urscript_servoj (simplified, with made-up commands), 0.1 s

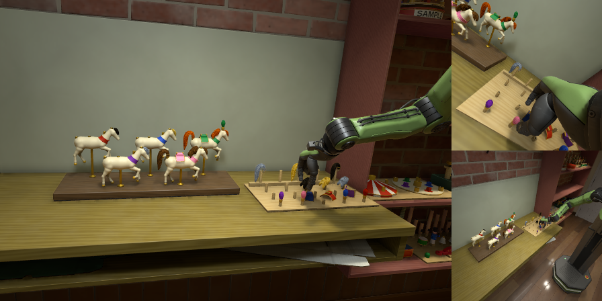R joints -21 47 109 -88 99, 323 -497 87, 1 -12 -99, 15 -98 12, 26, tips 15 18 125, 15 75 125, 6 43 74, -10 40 66. Torso joints 811. Base. Camera 674 427 412, -10 -96 -25, -99 8 7
servoj([-0.3697, 0.8253, 1.8964, -1.5307, 1.7253])
rq_move(187)
set_thumb([0.015, 0.018, 0.125])
set_index([0.015, 0.075, 0.125])
set_middle([0.006, 0.043, 0.074])
set_ring([-0.010, 0.040, 0.066])
set_torso([0.811])
set_base([0.000, 0.000, 0.0000])

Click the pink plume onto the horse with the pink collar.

servoj([-0.3683, 0.8100, 1.8673, -1.4928, 1.7140])
rq_move(200)
set_thumb([0.015, 0.024, 0.125])
set_index([0.015, 0.070, 0.125])
